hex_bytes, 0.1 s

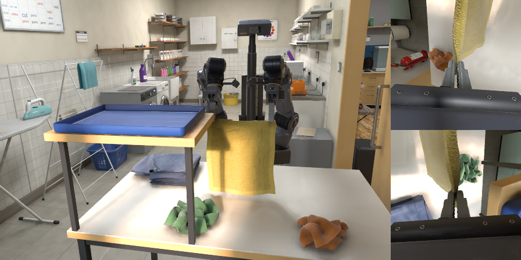R 60 287 1205, -10 90 -43, -20 -44 -87, 4. L 281 286 1154, -11 90 -43, 20 44 87, 4. Base. Camera 1415, -1 27 96, 100 3 0

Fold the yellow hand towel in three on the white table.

80178E87C8377FB7FCF408018718787D27FB7FCF41800800800
